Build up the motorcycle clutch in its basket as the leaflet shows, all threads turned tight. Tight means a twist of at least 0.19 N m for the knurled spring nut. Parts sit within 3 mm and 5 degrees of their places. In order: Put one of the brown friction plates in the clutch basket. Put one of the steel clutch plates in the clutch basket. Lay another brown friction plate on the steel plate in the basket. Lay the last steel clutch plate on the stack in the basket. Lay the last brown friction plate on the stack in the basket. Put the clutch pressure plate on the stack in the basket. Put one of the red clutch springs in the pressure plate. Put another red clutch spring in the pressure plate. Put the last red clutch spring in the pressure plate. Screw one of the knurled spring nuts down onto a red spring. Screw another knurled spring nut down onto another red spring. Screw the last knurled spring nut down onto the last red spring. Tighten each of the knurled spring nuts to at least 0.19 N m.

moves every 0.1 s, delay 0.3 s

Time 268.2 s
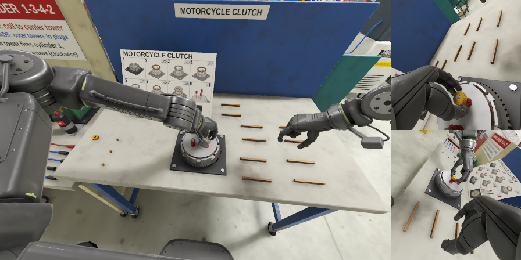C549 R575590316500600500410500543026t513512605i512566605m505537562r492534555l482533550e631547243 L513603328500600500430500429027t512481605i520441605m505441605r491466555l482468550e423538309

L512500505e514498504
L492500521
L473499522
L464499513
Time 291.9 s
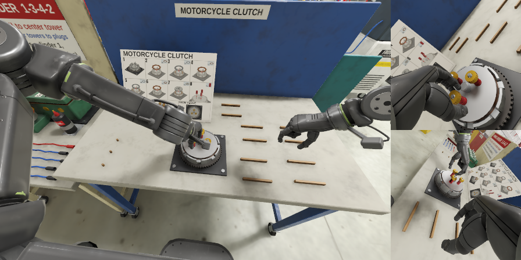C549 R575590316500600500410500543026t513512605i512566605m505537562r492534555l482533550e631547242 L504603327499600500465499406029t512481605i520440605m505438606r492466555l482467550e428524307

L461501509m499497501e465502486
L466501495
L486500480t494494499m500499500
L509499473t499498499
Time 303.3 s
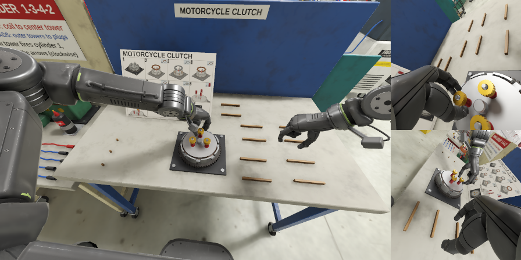C549 R575590316500600500410500543026t513512605i512566605m505537562r492534555l482533550e631547243 L507603340500600500425500433023t512479605i520443605m506443605r492466555l482467550e420535308

L499499499500537500500t504470487i498515495m499514494
L500499500500549500500l501500498
L500499500500553500500i498515495m500514494r499500498l501499498
L500499499500555499500t501472487m500512495r499500498
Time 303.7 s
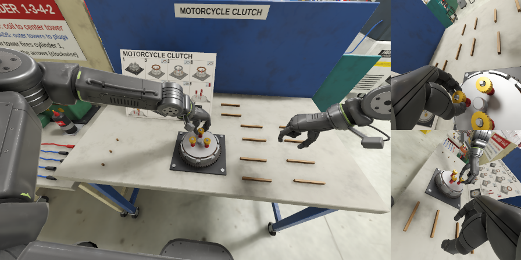C549 R575590316500600500410500543026t513512605i512566605m505537562r492534555l482533550e631547243 L507603340499600499412499452016t513474604i519445605m505446604r492466553l482467548e419536307

L500499498500554498500t499472487r500500498l500500498e519532511
L500499497500539498500r500500498l500500498
L500499497500521498500
Lt497472487r500499498l500500498
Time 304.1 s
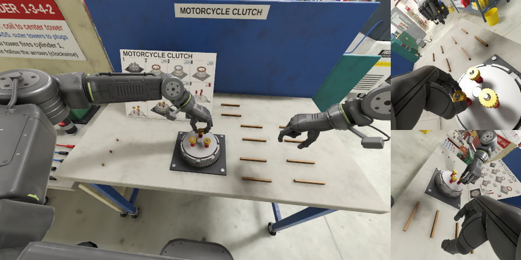C549 R575590316500600500410500543026t513512605i512566605m505537562r492534555l482533550e631547243 L507603341499600500401499517015t516474604i519445605m505447604r492466551l482466546e422548310

hold
hold
Lt498477491i499512496m500509496r500499499l500499500
Lt498491498i500505499m500503499r499500500
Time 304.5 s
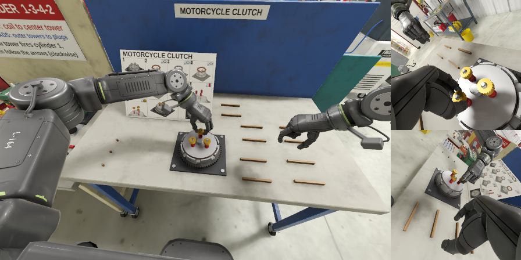C549 R575590316500600500410500543026t513512605i512566605m505537562r492534555l482533550e631547242 L508604340501600500406501534015t516474604i519445605m504447604r492465548l482466543e424551311

Lt500501500i500499500m500499500r500500501l500500501
Lt500501500r500501501l500501500
L499499498t500501500i500498500m500498500
Lt500501500i500497500m500498500
Lt500503499i500496500m500496500
Lt500503499i500498500
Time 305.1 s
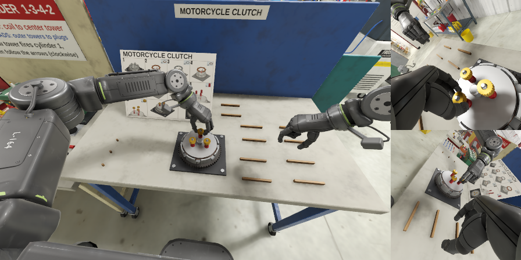C549 R575590316500600500410500543026t513512605i512566605m505537562r492534555l482533550e631547243 L508604340501600500406501534020t516477604i519444605m504445604r492465549l482467544e424551311

Lt500503500l501500501
Lt498503500m501498500r500501502l501501502
L499499499500497500500t497502501i501499501m501498501r500502503l501500504
L499500499500481501500r500500505l500500503
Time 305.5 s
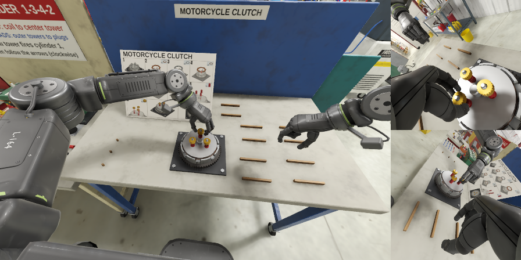C549 R575590316500600500410500543026t513512605i512566605m505537562r492534555l482533550e631547243 L508604340500600500406500534026t516480604i519441605m504442604r492466549l482467544e424551311

L499500499500463501500i501499500r500500504l500500502e483481492
L499499499501450500500t499500500l500500501
L499498499501446499500r500500502l500500501e492456490
L499498498500447499500l500500501e500462493
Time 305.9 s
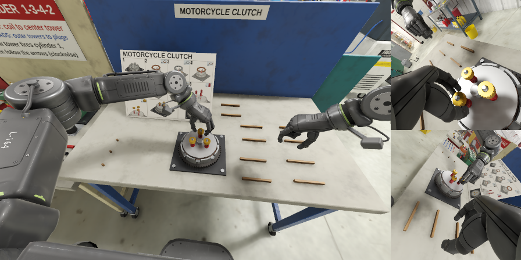C549 R575590316500600500410500543026t513512605i512566605m505537562r492534555l482533550e631547242 L507604340499600500401499514030t514482605i520440606m505440605r492466553l482467547e421548310

L499499497499448499500l500500501e505477497
L502492495500459498500l500500501
L504481492501476498500l500500502
L509479481
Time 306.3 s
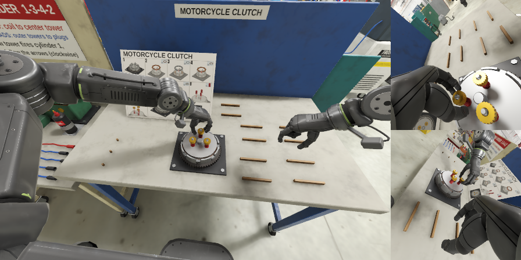C548 R575590316500600500410500543026t513512605i512566605m505537562r492534555l482533550e631547243 L507604340499600499414498450030t513482605i520440605m505440605r492466555l482467549e420535308

L514487468
L513503467
L509516477
L503519490500500500500e506508505
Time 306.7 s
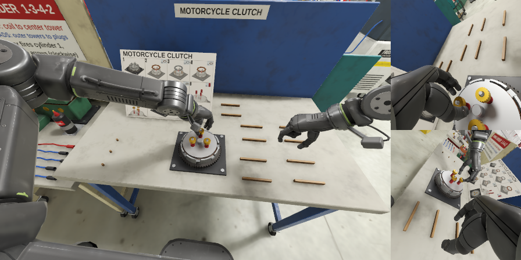C549 R575590316500600500410500543026t513512605i512566605m505537562r492534555l482533550e631547243 L511598334500600500426500433030t513482605i520440605m505440605r492466555l482467550e422531307

L500512496e504505503
hold
hold
hold
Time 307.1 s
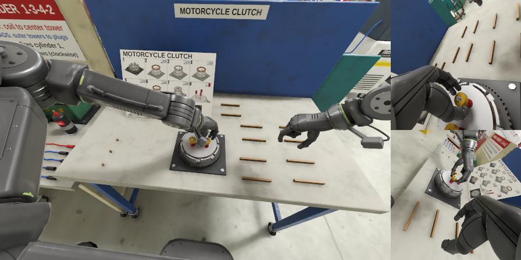C549 R575590316500600500410500543026t513512605i512566605m505537562r492534555l482533550e631547243 L513603329500600500426500433030t513482605i520440605m505440605r492466555l482467550e424534309

Lt500499500m500501500
L499499500500501500500t500494500i500505500m500505500
Li500510500
L499499500500503500500i500505500m500505500
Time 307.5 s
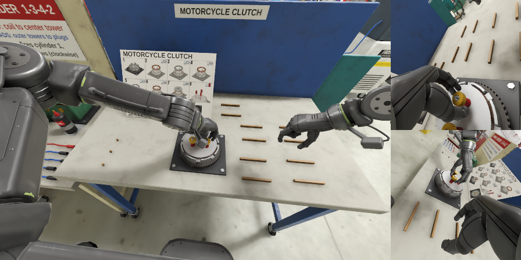C549 R575590316500600500410500543026t513512605i512566605m505537562r492534555l482533550e631547243 L513603328500600500426500433030t513482605i520440605m505440605r492466555l482467550e424534309

L499499499500507500500t500496500i500505500m500505500
L498500498500521501500t500496499i500502499m500502499
L498500498500537501500t501487496i499507498m500505497r500499498l501500498
L498500500500547500500t501479492i498511496m500510495r500500497
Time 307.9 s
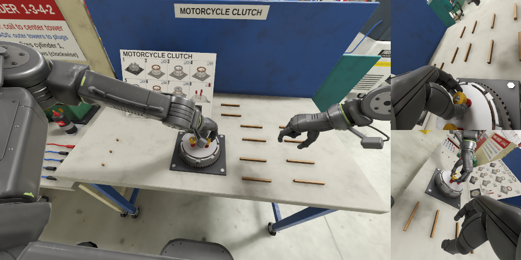C549 R575590316500600500410500543026t513512605i512566605m505537562r492534555l482533550e631547243 L513603329500600500423500436020t513478605i520446605m505445606r492466555l482467550e424534309

L499499501500549499500t501475490i498515495m500514494e493529504
L499498501500551498500t500473488i497517494m500515494r500500498l501500498
L499499499500553498500t498473487r500500498
L499498498500542498500t496473488m499512495r500500498l500500498
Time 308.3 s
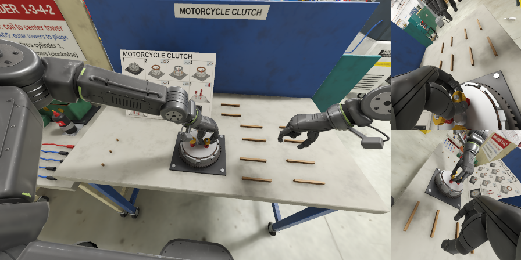C549 R575590316500600500410500543026t513512605i512566605m505537562r492534555l482533550e631547243 L513604329498600500402498481015t517474604i520446605m505447604r492466553l482467549e422536309

L500498497500524498500t494475489m499511495r500500498l500500498
Lt493477490i499517494m500510496r500500498l500500498
Lt492478490i499515494m501508496r500500498
Lt491479491m501507496r500500498l500499498
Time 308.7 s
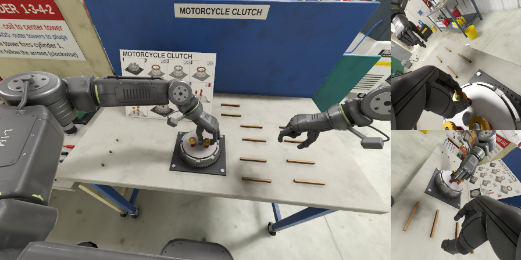C549 R575590316500600500410500543026t513512605i512566605m505537562r492534555l482533550e631547242 L513604328500600500405500532014t520474604i519446606m504449604r492466551l483467546e423549311

Lt495482493i498512496m500506497l500500499
Lt496491498i500505499m500503499
Lt501500500i501499500m500500501r500500501l500500501
L499499498500500501500i501499500m500499500l500500501
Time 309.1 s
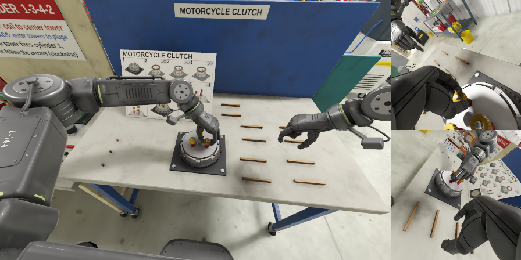C549 R575590316500600500410500543026t513512605i512566605m505537562r492534555l482533550e631547242 L513604328501600500406501534015t519475604i519446605m504448604r492466548l482467544e424549311

Lt500501500i500498500m500498500
Lt499501499i500497500m500498499
L498499499t499503500i500496500m500497500
Lt496506500i500495500m501493500r500500503l500500501
Lt495505501m501495501
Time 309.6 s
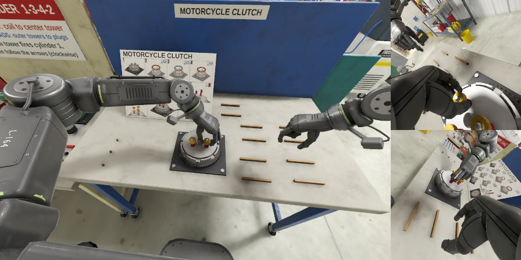C549 R575590316500600500410500543026t513512605i512566605m505537562r492534555l482533550e631547243 L513603328500600500406500534020t520477604i520444606m504446605r492466550l482467545e424549311

Lt495503500m501496500l500500501
Lt496501500r500500502l500500501
L499500499501486500500l500500501
L499500500501466500500r500500502l500500501e488476493
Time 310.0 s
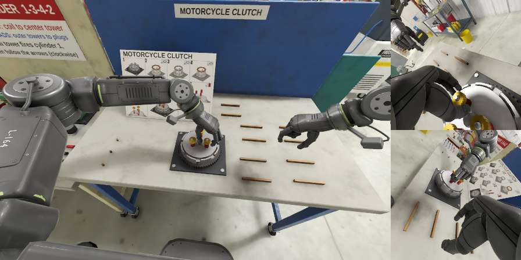C549 R575590316500600500410500543026t513512605i512566605m505537562r492534555l482533550e631547243 L513603328500600500406500534030t515482604i520439606m505440605r492467552l482467546e424549311

L499499499501452499500r499500502l500500503
L499498498500449499500
L499499497499449499500e501473495
L500499498499447499500
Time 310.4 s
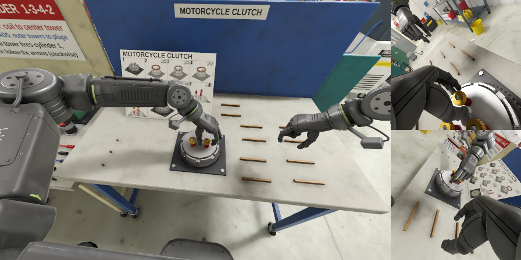C549 R575590316500600500410500543026t513512605i512566605m505537562r492534555l482533550e631547243 L513604329499600501400499501031t513482604i520439606m505439605r492467554l482467548e421541309

L498493500500453498500
L493482502501470498500
L481479502
L466486502
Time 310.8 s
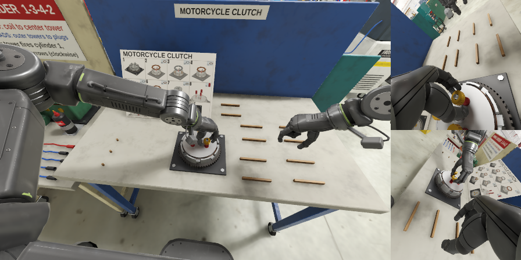C549 R575590316500600500410500543026t513512605i512566605m505537562r492534555l482533550e631547243 L512603328499600499419499441031t513482604i520439606m505439605r491467555l482467550e422535308

L463499503
L473513502
L487519501
L496514500
